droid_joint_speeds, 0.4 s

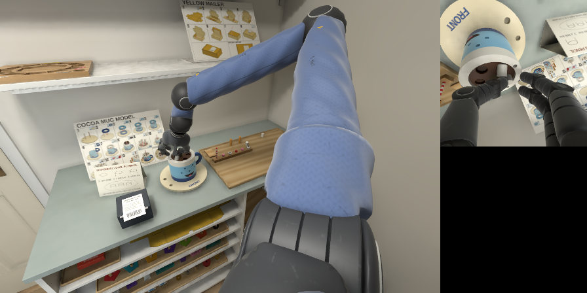R joints -14 116 1 127 -51 -22 99, 665 -612 176, 53 -26 -81, 76 58 31, 21, tips 0 -22 176, 15 21 178, -15 21 178. Torso joints 727. Base. Head -60 32. Camera 99 -87 664, 43 -73 -53, -86 -51 0

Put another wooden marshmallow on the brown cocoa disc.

[-0.02, 0.01, 0.02, 0.02, -0.01, -0.01, 0.03, 0.86, 0.000, 0.000, 0.000, 0.000, 0.000, 0.000, 0.000, 0.000, 0.000, 0.000, 0.000, 0.000, 0.000, 0.00, 0.00]
